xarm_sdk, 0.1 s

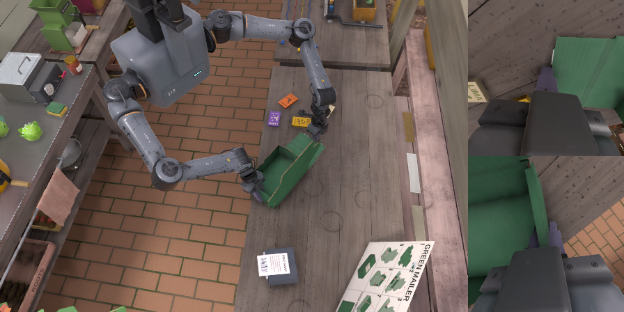R 520 -30 23, 43 3 -90, 9 -100 0, 14. L 490 377 12, 1 0 -100, -2 -100 0, 0. Base. Camera 995 -475 1408, -43 31 -85, 69 72 -9
right.set_servo_cartesian([520.2, -29.9, 23.0, 179.7, -25.7, 5.1])
right.set_gripper_position(126)
left.set_servo_cartesian([490.4, 376.6, 12.2, -179.9, -0.7, -1.1])
left.set_gripper_position(0)
base.move(0.0, 0.0, 0.0)

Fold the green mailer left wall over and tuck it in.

right.set_servo_cartesian([520.1, -30.9, 16.8, 179.8, -27.1, 5.1])
right.set_gripper_position(102)
left.set_servo_cartesian([488.6, 370.7, 12.1, -180.0, -4.8, -1.1])
